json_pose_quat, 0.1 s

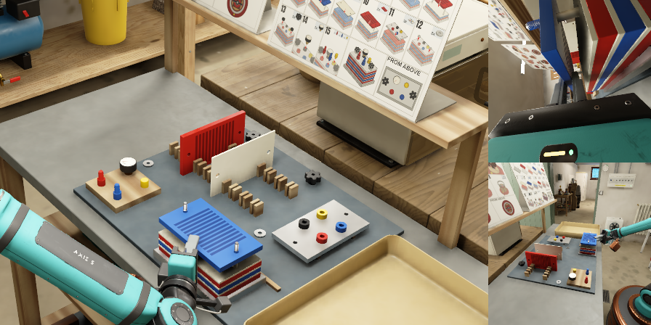R 501 -187 110, 80 60 1, 1 0 -100, 12. Base. Camera -331 -1087 1146, 60 56 -56, 71 -71 5
{"arm": {"position": [0.501, -0.187, 0.110], "rotation": [0.633, -0.630, 0.316, -0.320], "gripper": 0.012}, "base": [0.000, 0.000, 0.000]}

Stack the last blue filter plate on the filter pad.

{"arm": {"position": [0.502, -0.187, 0.109], "rotation": [0.635, -0.628, 0.315, -0.321], "gripper": 0.024}}
